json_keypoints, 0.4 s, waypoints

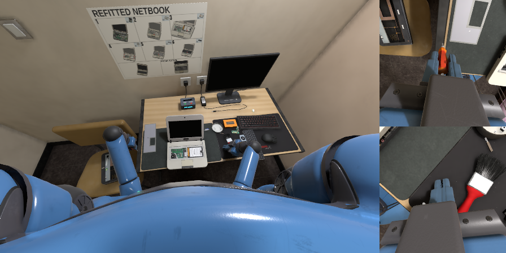R 389 -277 771, 35 40 -85, 81 -59 6, 3. L 396 313 880, 9 0 -100, -2 -100 0, 20. Base. Head -5 60. Camera 96 -5 1614, 49 -4 -87, -8 -100 0
{"right": {"points": [347.5, -324.6, 872.7, 379.9, -270.1, 770.2, 398.6, -283.6, 771.5]}, "left": {"points": [385.8, 313.0, 999.3, 396.1, 293.4, 879.7, 396.8, 333.2, 879.8]}, "base": [0.0, 0.0, 0.000], "head": [-0.081, 1.051]}

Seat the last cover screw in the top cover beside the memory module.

{"right": {"points": [347.6, -324.7, 871.4, 378.8, -269.2, 768.8, 399.9, -284.5, 770.3]}, "left": {"points": [385.9, 312.8, 999.4, 396.3, 303.1, 879.9, 396.7, 323.2, 880.0]}, "base": [0.0, 0.1, 0.000]}
